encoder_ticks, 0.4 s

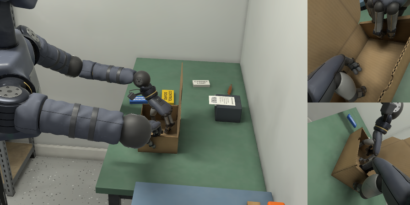R joints 81 16 -119 97 13 -33 60, 516 70 842, 39 2 -92, 36 92 18, 3, tips 15 36 123, 28 52 125, 7 56 123, -10 43 55, -22 42 51. L joints 37 41 -46 85 63 -53 -18, 575 209 817, 2 0 -100, -72 69 -1, 40, tips 13 -20 123, 23 -75 125, 6 -73 125, -10 -41 62, -21 -40 55. Torso joints 723. Base. Camera 240 -1197 1785, 18 84 -50, 98 -20 2
2973,2231,690,3150,2198,1669,2726,3,15,36,123,28,52,125,7,56,123,-10,43,55,-22,42,51,2464,2516,1523,3021,2769,1446,1838,40,13,-20,123,23,-75,125,6,-73,125,-10,-41,62,-21,-40,55,723,0,0,2048

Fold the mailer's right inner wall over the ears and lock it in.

3011,2217,667,3159,2265,1666,2706,0,19,68,107,20,38,119,5,44,116,-10,43,56,-21,42,51,2456,2510,1514,3007,2767,1449,1829,25,15,-22,123,24,-74,126,6,-73,125,-10,-41,62,-21,-40,55,721,0,0,2048
